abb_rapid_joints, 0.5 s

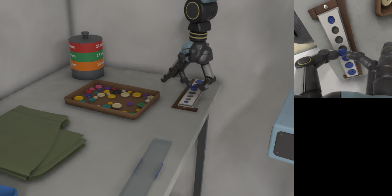R joints 23 24 3 133 -3 22 -4, 506 -165 36, 3 -1 -100, 97 -22 4, 17, tips 0 -23 158, 30 115 165, 0 17 160, -30 117 163. Torso joints 436. Base. Camera 107 836 479, 46 -78 -42, -86 -51 0
MoveAbsJ [22.8,23.5,2.9,132.6,-3.4,21.9,-4.1], vmax, fine, tool0;
g_MoveTo 16.8;
Set_thumb [0.0,-22.7,158.2];
Set_index [30.3,114.6,165.5];
Set_middle [0.0,17.4,160.3];
Set_ring [-30.3,117.3,163.5];
Set_torso [436.0];
Set_base [0.0,0.0,0.0];

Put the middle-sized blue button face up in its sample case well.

MoveAbsJ [22.5,25.9,2.6,132.2,-3.6,19.8,-3.8], vmax, fine, tool0;
g_MoveTo 1.9;
Set_thumb [0.0,-21.4,157.2];
Set_index [30.3,118.6,161.7];
Set_middle [0.0,14.6,159.2];
Set_ring [-30.3,118.7,162.4];
